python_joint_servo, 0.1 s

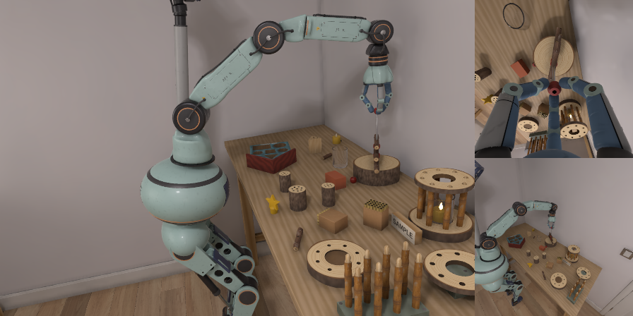R joints 8 38 54 2 79 34, 610 -88 258, 0 0 -100, 73 -68 0, 20, tips 0 -18 146, 16 9 147, -16 10 146. Torso joints 261. Base. Camera 93 -1233 584, 1 94 -35, 99 -6 -12
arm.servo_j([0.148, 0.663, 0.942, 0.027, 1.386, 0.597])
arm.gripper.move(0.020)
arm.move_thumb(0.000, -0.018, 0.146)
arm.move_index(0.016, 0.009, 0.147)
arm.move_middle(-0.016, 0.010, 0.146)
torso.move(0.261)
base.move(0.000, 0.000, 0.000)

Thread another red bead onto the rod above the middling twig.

arm.servo_j([0.149, 0.666, 0.964, 0.028, 1.360, 0.595])
arm.gripper.move(0.005)
arm.move_thumb(0.000, -0.015, 0.145)
arm.move_index(0.012, 0.008, 0.145)
arm.move_middle(-0.012, 0.007, 0.144)
